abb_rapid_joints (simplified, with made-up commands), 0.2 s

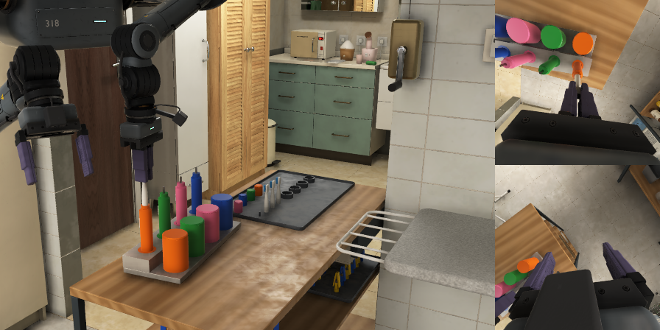R joints 7 10 -3 120 17 -101 -3, 507 -302 293, 44 -10 -89, -15 -99 3, 94. L joints 92 -6 -115 79 -66 7 19, 444 -74 224, 0 0 -100, 39 -92 0, 10. Torso joints 758. Camera 1459 -793 619, -67 69 -29, 72 70 1
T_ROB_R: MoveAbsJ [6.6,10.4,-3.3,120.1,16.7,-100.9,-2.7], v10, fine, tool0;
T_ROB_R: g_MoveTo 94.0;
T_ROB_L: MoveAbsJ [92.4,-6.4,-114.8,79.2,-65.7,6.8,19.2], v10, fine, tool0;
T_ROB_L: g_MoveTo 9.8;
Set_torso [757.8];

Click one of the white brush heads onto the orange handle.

T_ROB_L: MoveAbsJ [93.1,-6.1,-114.1,79.7,-66.5,7.3,19.4], v50, fine, tool0;
T_ROB_L: g_MoveTo 0.0;
